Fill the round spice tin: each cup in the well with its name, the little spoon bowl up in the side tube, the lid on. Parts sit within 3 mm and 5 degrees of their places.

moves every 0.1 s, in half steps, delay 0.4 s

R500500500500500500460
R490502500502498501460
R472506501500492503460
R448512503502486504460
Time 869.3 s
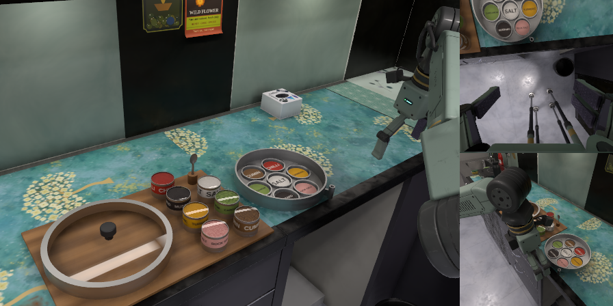C531 R590601431496599514585496552120e573577342

R425516503504480508460
R408520503506476509467
R399522504507474510500
R396522505506472512500
R394522505506472512500
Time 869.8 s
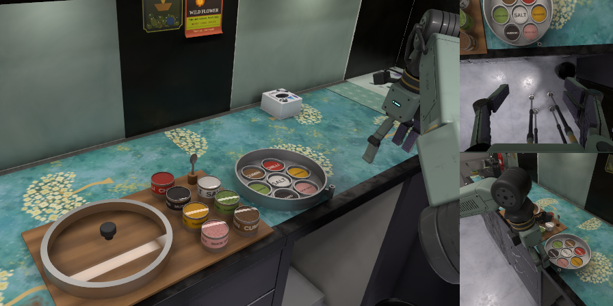C531 R581603431493599514581498559092e573578341

R395522503506472512500
R399522504506472512500
R396524505508472513500
R396526505508472513500
R396528505506472512500
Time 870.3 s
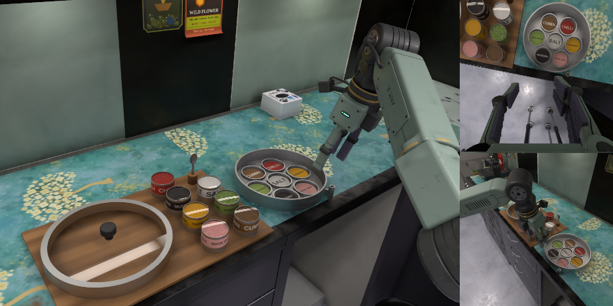C531 R554609432480597516564501577063e573581338

R399530504506472512500
R404536505506474512500
R411540505506476512500
R428538503504480511500
R455532504
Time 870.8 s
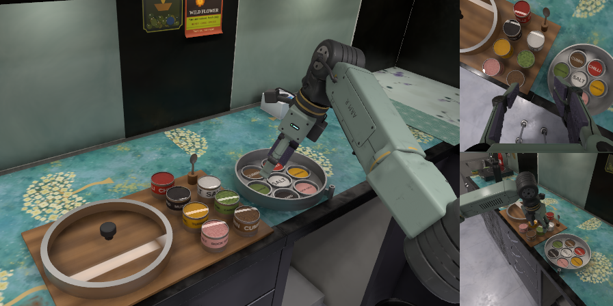C531 R526616433467593514541501591063e571584341

R474522501502496504500
hold
hold
hold
hold
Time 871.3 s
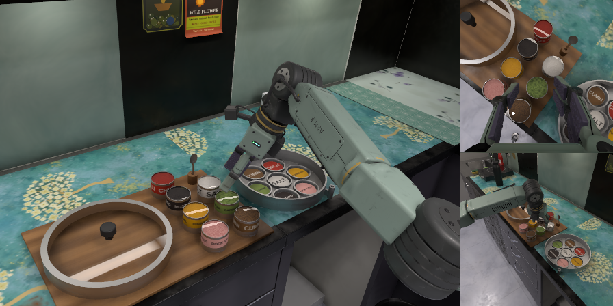C531 R506626434458590510525500597063e567589346

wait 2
R502518504e496516499
R504538505
R503550502
R500550500
R500540500
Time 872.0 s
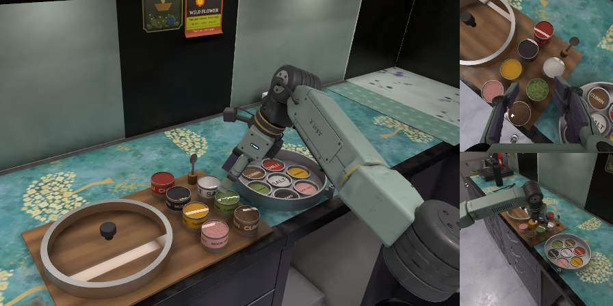C531 R507628434458590511525500597063e567590346

R500526500500502500484
R500514500
hold
R500502500
hold
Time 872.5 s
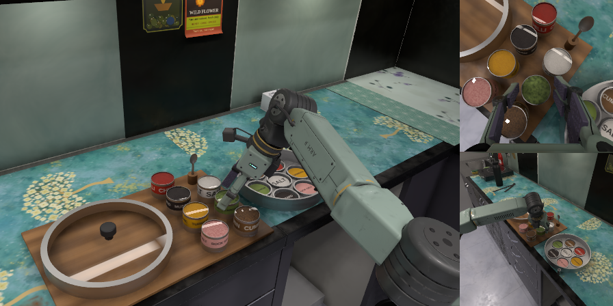C531 R507638435458590511526500597063e566595345

hold
R500502500501500498492
hold
hold
R500484500
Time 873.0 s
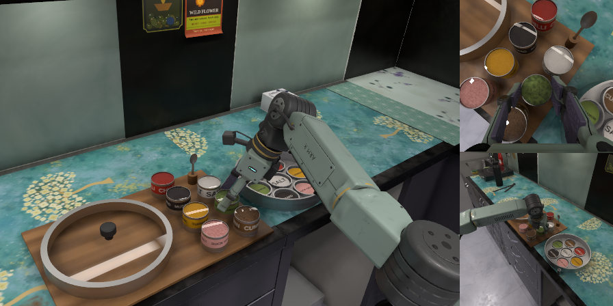C531 R507640435458590511526500597053e566596345

R503464502
R514446515
R526440532
R545454554
R559472572
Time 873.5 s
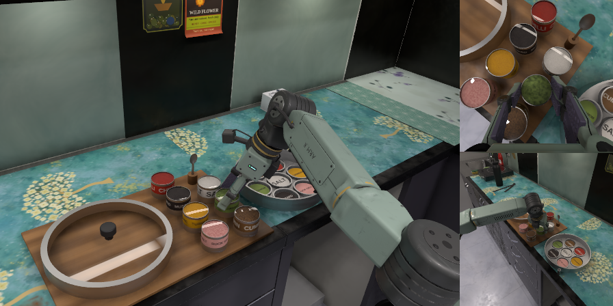C531 R507637435458590512526500597053e566596345

R563488575
R560496573
R545504554
R531506538500500500500
R517504518
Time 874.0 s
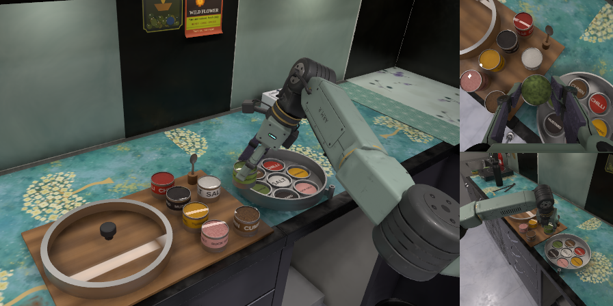C531 R520626450458590511526500597053e565587356

hold
R500500500
hold
R500502500
R498514499
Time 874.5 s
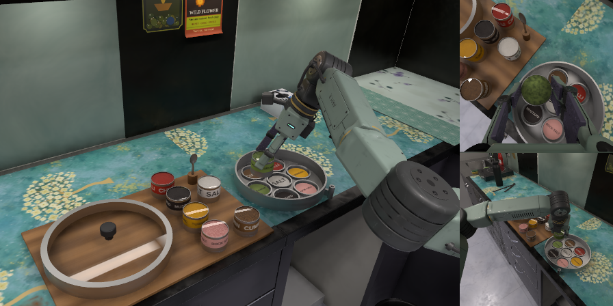C531 R527627459458590511526500597053e565585363

R497528500
R499540502
R500544500
R498538499
R500528500
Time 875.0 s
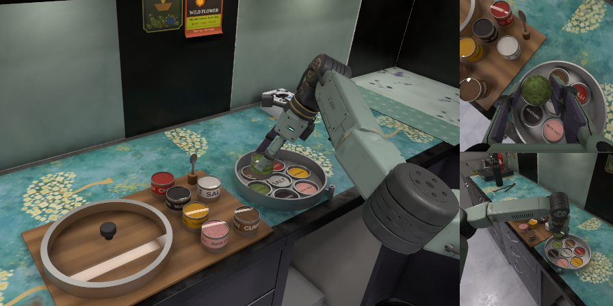C531 R527629458458590511526500597053e564586363

R500522500
R500516500
R500508500
R500504500
hold
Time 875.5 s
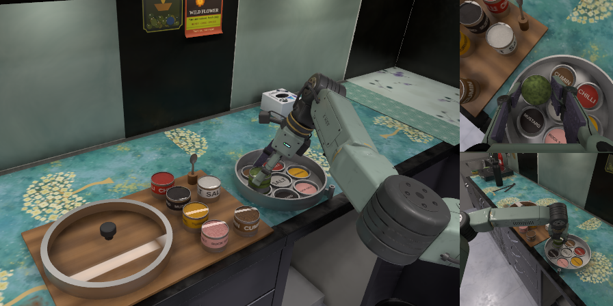C531 R527639459458590511526500597053e563591362

hold
R500500500500500500510
R500500500500500500504
hold
hold
hold
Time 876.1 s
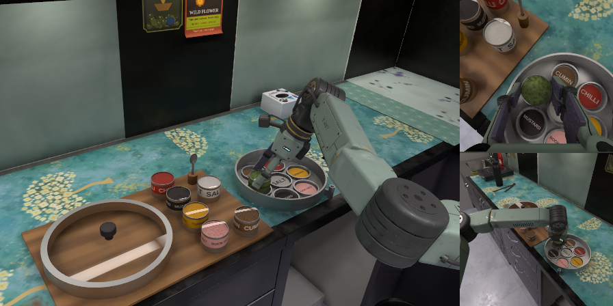C531 R527641458458590511526500597053e563592362

hold
R500486500
R500468500
R500452500
R498450496
R494456481500502500500
R490466457500504500507
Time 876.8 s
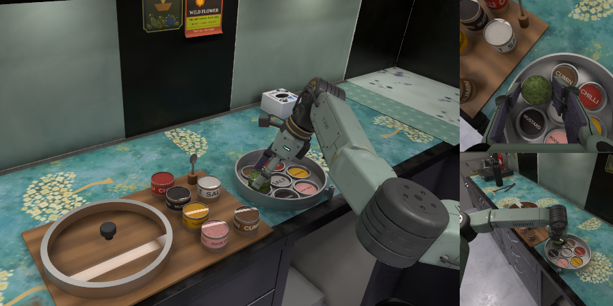C531 R527640458458590511526500597057e563591362

R483480432500510500500e511508433
R478490416500518500500
R476498409500524500500
R475502406500526500500
R479510412498522499500
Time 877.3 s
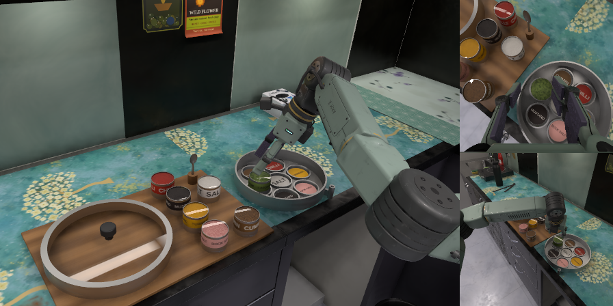C531 R525628454458590512527500596059e565586358

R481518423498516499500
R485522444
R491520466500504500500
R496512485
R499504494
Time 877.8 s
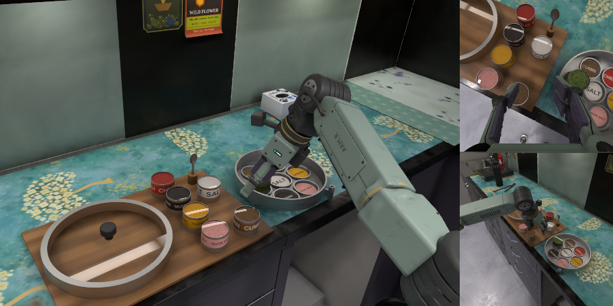C531 R520627430461590520546500589064e571593334

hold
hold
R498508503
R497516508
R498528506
